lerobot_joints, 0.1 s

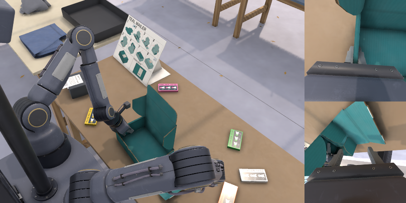R joints 33 43 10 102 9 56 7, 387 -222 96, -20 66 -73, -64 -65 -42, 72. L joints 6 59 16 129 37 -48 -50, 424 112 29, 52 -4 -86, -11 -99 -2, 9. Torso joints 574. Base. Camera -48 -623 1098, 45 54 -71, 77 -64 0
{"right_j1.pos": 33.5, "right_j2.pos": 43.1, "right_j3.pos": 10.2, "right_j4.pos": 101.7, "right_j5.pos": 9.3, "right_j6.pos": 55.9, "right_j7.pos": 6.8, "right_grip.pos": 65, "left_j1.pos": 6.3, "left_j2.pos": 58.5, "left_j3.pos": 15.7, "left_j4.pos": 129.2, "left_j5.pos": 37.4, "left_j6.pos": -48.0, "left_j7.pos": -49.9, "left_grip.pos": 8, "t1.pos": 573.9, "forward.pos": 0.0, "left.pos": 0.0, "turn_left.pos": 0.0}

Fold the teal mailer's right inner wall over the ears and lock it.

{"right_j1.pos": 29.2, "right_j2.pos": 39.1, "right_j3.pos": 8.2, "right_j4.pos": 106.3, "right_j5.pos": 0.3, "right_j6.pos": 46.5, "right_j7.pos": 2.8, "right_grip.pos": 67, "left_j1.pos": 5.7, "left_j2.pos": 59.5, "left_j3.pos": 15.1, "left_j4.pos": 128.8, "left_j5.pos": 38.0, "left_j6.pos": -49.0, "left_j7.pos": -50.1, "left_grip.pos": 6, "t1.pos": 573.3, "forward.pos": 0.1, "left.pos": -0.1, "turn_left.pos": 0.0}
